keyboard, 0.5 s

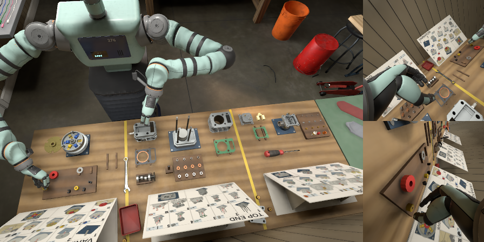R -584 918 113, -13 77 -63, 98 0 -21, 9, tips 13 24 104, 13 55 106, 6 37 62. L -119 686 355, -26 97 1, 3 0 100, 30, tips 13 -18 105, 18 -61 105, 4 -60 105. Base. Camera 965, 4 89 44, 100 -5 0

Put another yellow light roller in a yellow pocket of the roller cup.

R> d1 f18 z7 thumb 0 -5 0 index 0 4 0
